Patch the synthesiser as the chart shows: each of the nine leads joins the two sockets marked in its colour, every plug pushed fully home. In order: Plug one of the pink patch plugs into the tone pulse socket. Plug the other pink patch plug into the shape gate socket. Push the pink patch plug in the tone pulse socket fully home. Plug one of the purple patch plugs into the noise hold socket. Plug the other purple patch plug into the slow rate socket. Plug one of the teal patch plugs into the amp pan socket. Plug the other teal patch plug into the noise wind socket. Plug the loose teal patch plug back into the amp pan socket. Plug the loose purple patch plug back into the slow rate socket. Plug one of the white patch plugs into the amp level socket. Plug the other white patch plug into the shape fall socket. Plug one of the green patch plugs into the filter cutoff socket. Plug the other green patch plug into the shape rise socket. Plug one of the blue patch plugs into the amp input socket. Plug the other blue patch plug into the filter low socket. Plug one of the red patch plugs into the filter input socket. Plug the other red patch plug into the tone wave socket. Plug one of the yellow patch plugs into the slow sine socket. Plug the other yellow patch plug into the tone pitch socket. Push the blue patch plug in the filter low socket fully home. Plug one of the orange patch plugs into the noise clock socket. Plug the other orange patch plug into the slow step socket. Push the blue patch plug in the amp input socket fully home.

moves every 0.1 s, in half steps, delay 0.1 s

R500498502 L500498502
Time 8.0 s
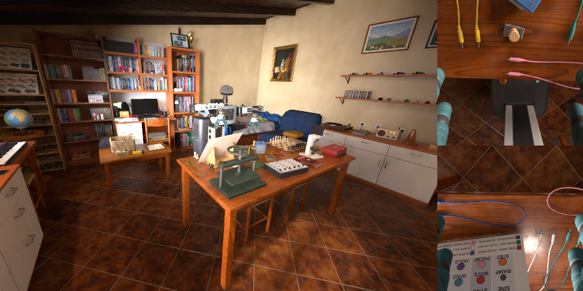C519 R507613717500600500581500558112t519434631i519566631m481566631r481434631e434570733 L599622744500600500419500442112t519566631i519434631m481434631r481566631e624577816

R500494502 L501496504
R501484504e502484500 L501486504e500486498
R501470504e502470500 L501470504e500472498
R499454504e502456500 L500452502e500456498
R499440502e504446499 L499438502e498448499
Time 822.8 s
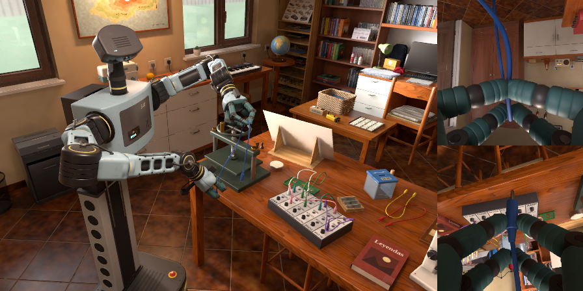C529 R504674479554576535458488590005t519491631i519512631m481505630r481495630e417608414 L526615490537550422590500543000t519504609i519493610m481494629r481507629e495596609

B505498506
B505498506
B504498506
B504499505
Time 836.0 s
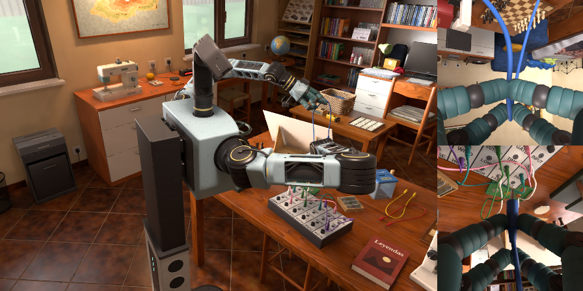C529 R596674513511576564406488531005t519492631i519513631m481505630r481495630e583608406 L603616537582550473531500595000t519504609i519493610m481494629r481507629e495596596

B504491511
B504492510
B503492509
B503493508
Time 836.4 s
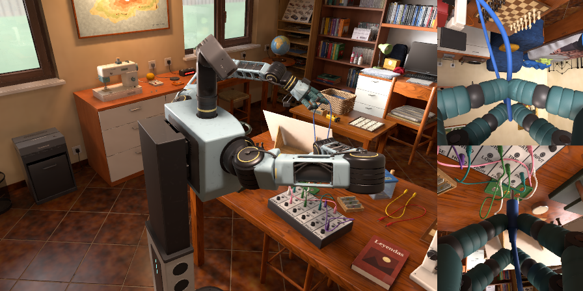C529 R598674514509576564405488528005t519492631i519513631m481505630r481495630e588608407 L604615538583550476528500596000t519504609i519493610m481494629r481507629e494596594

B503494507
B502494506
B502495506
B502496505
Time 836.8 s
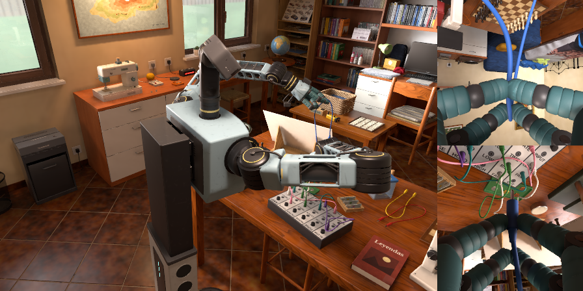C529 R599674515508576564404488526005t519492631i519513631m481505630r481495630e592608407 L605616539584550477526500597000t519504609i519493610m481494629r481507629e494596592

B501497503
B500498502
hold
hold
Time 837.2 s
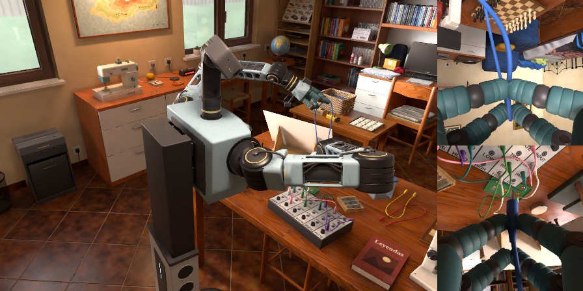C529 R600674515507576564404488525005t519492631i519513631m481505630r481495630e594608407 L605616539584550478525500597000t519504609i519493610m481494629r481507629e494596591

B500499501
hold
hold
B501499501
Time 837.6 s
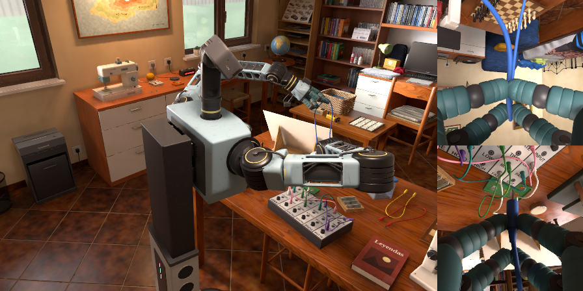C529 R599674515507576564404488525005t519492631i519513631m481505630r481495630e594608407 L605616540584550478525500597000t519504609i519493610m481494629r481507629e494596591

B501498502
B501498503
B501497503
B501497503
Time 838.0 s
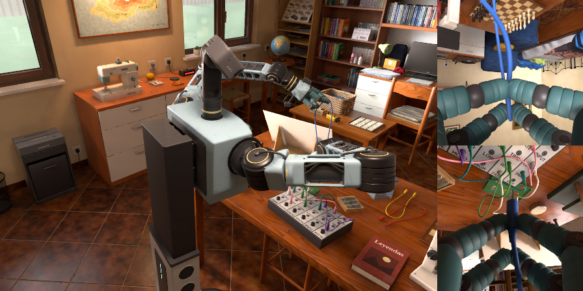C529 R600674516507576564404488524005t519492631i519513631m481505630r481495630e595608408 L605616540584550479524500597000t519504609i519493610m481494629r481507629e494596591

B501497503
B502497504
B502496504
Rt500515493i500475487 B502496504
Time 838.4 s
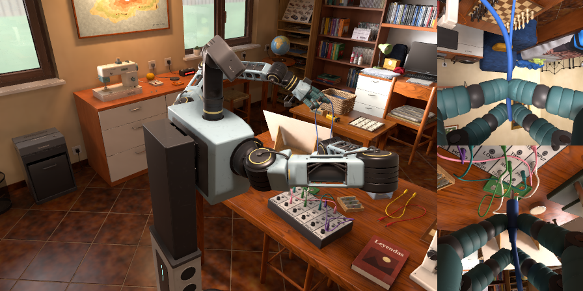C529 R601674516506576564403488523005t519492631i519513631m481505630r481495630e597608408 L606615540584550480523500597000t519504609i519493610m481494629r481507629e493596590

B501496505
B502496505
B502496505
B502496505
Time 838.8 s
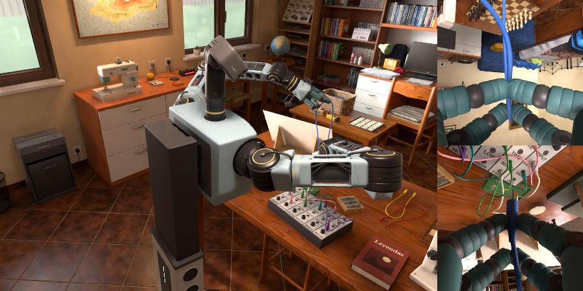C529 R602674516505576564403488522005t519492631i519513631m481505630r481495630e599608408 L606615541585550481522500598000t519504609i519493610m481494629r481507629e493596589

B502495506
B502495506
B502495506
B502495505
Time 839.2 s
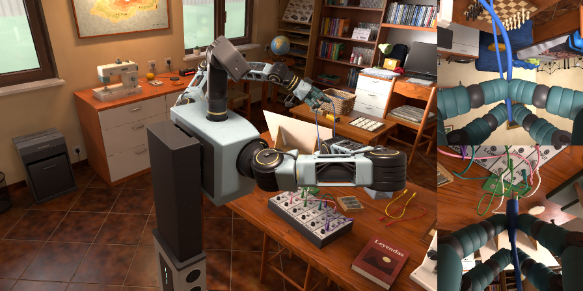C529 R603674517504576564403488520005t519492631i519513631m481505630r481495630e602608409 L607616542585550482520500598000t519504609i519493610m481494629r481507629e493596588

Li500521478 B502495506
B502495506
B502495506
B502494506
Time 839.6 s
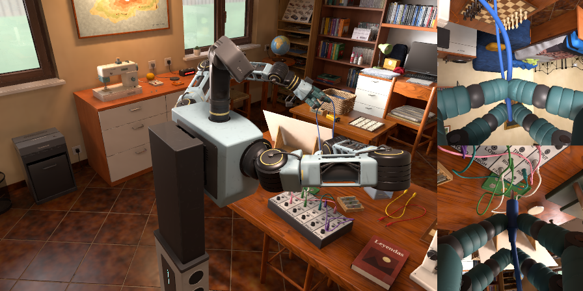C529 R604674518503576564402488518005t519492631i519513631m481505630r481495630e605608409 L607615542585550484519500598000t519504609i519493610m481494629r481507629e493596587

B502494506
B502495506
B502496505
B502495505
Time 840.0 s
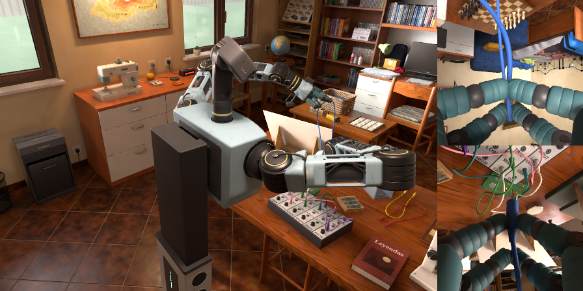C529 R605674518502576565402488517005t519492631i519513631m481505630r481495630e608608410 L608616543585550485517500599000t519504609i519493610m481494629r481507629e493596585

B502495505
B502495506
B502496505
B502496505
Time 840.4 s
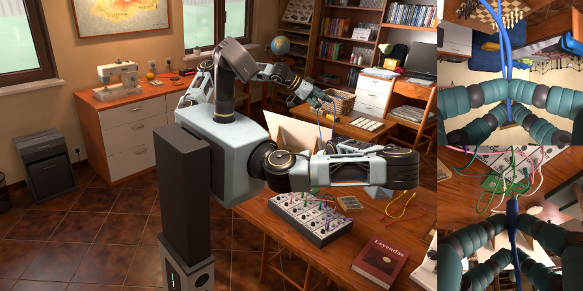C529 R606674519501576565402488515005t519492631i519513631m481505630r481495630e610608411 L609615543586550487515500599000t519504609i519493610m481494629r481507629e493596584

B501496505
B501496505
B501496504
B502497503
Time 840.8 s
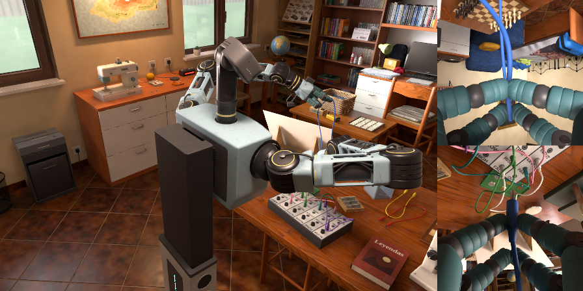C529 R606674519500576565402488514005t519492631i519513631m481505630r481495630e613608411 L609615544586550488514500599000t519504609i519493610m481494629r481507629e493596583

B502497503
B501497503
B501497503
B501498502
